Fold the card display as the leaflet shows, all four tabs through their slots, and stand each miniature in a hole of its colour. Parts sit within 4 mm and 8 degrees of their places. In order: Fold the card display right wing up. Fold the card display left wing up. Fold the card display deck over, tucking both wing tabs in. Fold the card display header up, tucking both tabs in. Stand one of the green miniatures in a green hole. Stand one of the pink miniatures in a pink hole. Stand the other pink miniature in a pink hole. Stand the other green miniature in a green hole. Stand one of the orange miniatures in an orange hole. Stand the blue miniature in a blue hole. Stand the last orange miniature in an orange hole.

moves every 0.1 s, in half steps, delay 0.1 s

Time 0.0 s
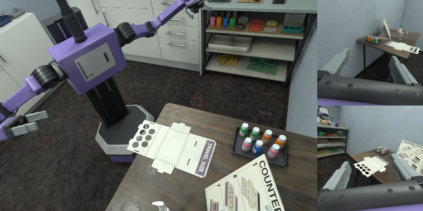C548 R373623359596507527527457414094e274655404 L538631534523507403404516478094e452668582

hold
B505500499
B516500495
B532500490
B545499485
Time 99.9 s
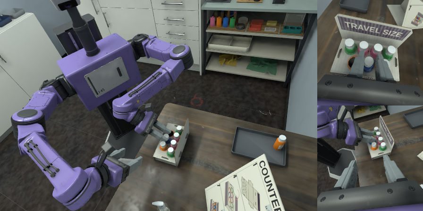C548 R455643326539564566587500450060e372614346 L481673361573563471463500407028e504629432

L526436570500504500500
L540456601500508500500
L553476616500510500500
L573490611500512500500
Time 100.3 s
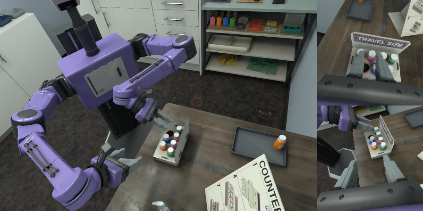C548 R455643326539564566587500450060e372614346 L486661373571562468460500408028e513621446

L593496591500512500503
L611498548500512500500
L624500504503512500500
L630502470503512500500
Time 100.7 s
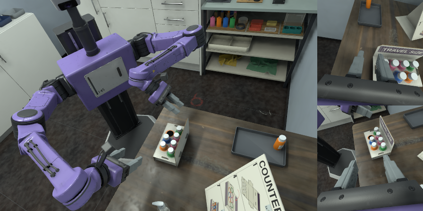C548 R455643326539564566587499450060e372614346 L499660386569562463454499411031e522625463

L632500452501514499500
L631500445499514499500e511548543
L629498443499514499503
L629500443499514499500
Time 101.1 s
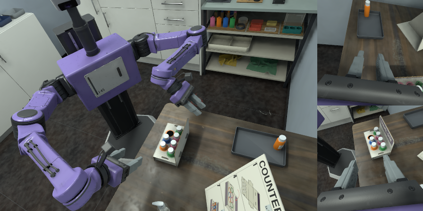C548 R455643326539564566587499450060e372614346 L524661378566563458446500416031e526635476

L631498442500514500500
L629500440499514501500
L629498440497514500500
L628500442497514500500
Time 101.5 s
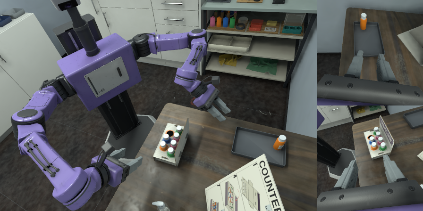C548 R455643326539564566587499450060e372614346 L543660369562563454441500420034e526637476

L628498442499514499500
L628500442499516499500e491516448
L626500440499514499500
L622508444499514499500
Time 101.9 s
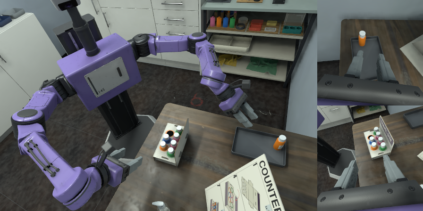C548 R455643326539564566587499450060e372614346 L565660359558563449434500425034e525639470

L614512447499512499500
L591520458
L567520468
L537516481
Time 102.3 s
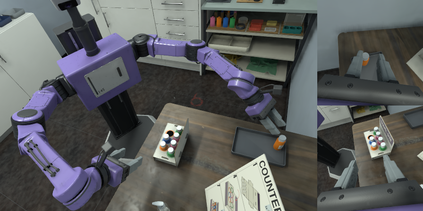C548 R455643326539564566587499450060e372614346 L585662350554564445429500429034e521640456

hold
hold
hold
hold
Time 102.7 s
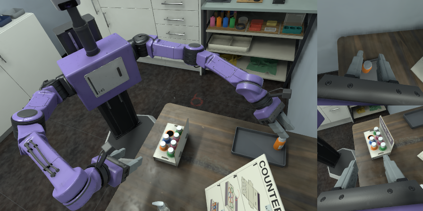C548 R455643326539564566587499450060e372614346 L589664348555563445429500430034e519640451

hold
L500512500
L500526500
L500538500
L501540499
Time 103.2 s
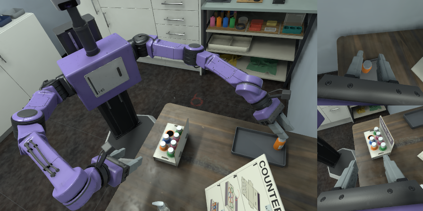C548 R455643326539564566587499450060e372614346 L589667348555563445429500430034e519642451

L500534500
L500524500
L500514500
L500510500
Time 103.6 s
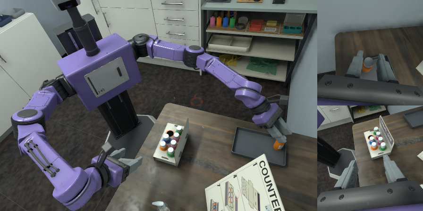C548 R455643326539564566587500450060e372614346 L589672348555563445429500430034e519644451

hold
hold
hold
L499498501500500500466
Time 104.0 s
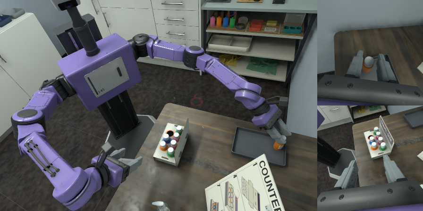C548 R455643326539564566587500450060e372614346 L589673348555563445429500430034e518644451

hold
hold
L500500500
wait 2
L500472500
L500442500
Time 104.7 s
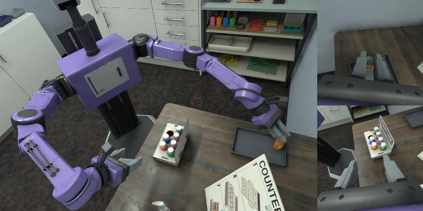C548 R455643326539564566587500450060e372614346 L589673348555563445429500430021e519644451

L497404500
L489386506
L460392517500496500500e512462530
L430416532500492500500
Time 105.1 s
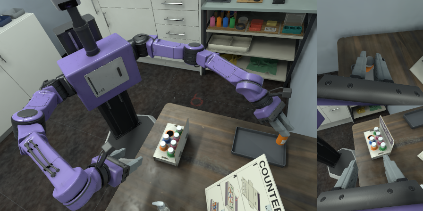C548 R455643326539564566587500450060e372614346 L588658348555563445429500430021e519636452

L402452546500488500500
L386480553500486500500
L376496557501486501500
L375502558501486501500
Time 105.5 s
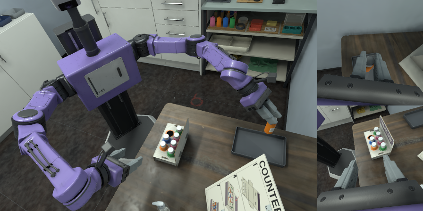C548 R455643326539564566587500450060e372614347 L575649354558562447433500426021e523635462

L375504558501484501500
L376504557501484501500e505488534
L375504555500484503500e503486523
L375502555500484503500e501484516
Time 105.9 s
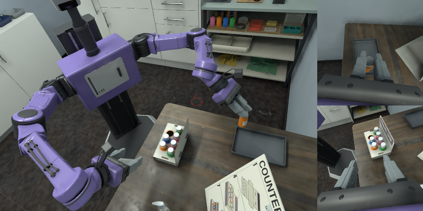C548 R455643326539564566587500450060e372614347 L554650364562562453439500420021e525633472

L374502557501484501500e499480504
L375502558501482501500e496472496
L374502557501482501500
L374502557501484501500
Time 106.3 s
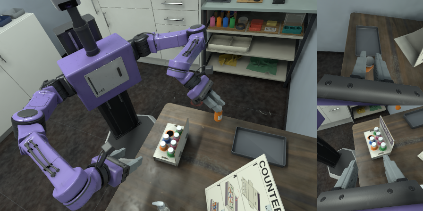C548 R455643326539564566587500450060e372614346 L530650375566562459448499415021e525628474

L374502557501484501500
L374502554501484501500
L371502540501482501500
L371504517501484501500
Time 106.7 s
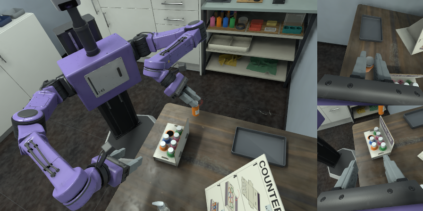C548 R455643326539564566587500450060e372614347 L509650385570563465456499410021e522620468

L384504474501486499500
L403508436
L429524413500494500500
L450540412
